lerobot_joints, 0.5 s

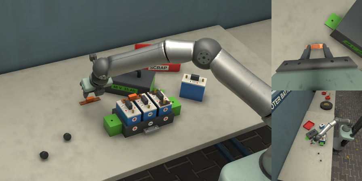R joints -33 58 19 63 -49 47 69, 646 452 886, 49 1 -87, 1 -100 0, 42. Torso joints 493. Camera -519 916 1918, 68 -39 -63, -45 -89 6
{"j1.pos": -32.8, "j2.pos": 57.6, "j3.pos": 18.8, "j4.pos": 62.6, "j5.pos": -48.9, "j6.pos": 47.2, "j7.pos": 69.3, "grip.pos": 38, "t1.pos": 492.6}

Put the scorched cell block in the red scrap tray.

{"j1.pos": -28.8, "j2.pos": 37.3, "j3.pos": 18.0, "j4.pos": 91.0, "j5.pos": -51.7, "j6.pos": 39.8, "j7.pos": 77.4, "grip.pos": 35, "t1.pos": 492.6}
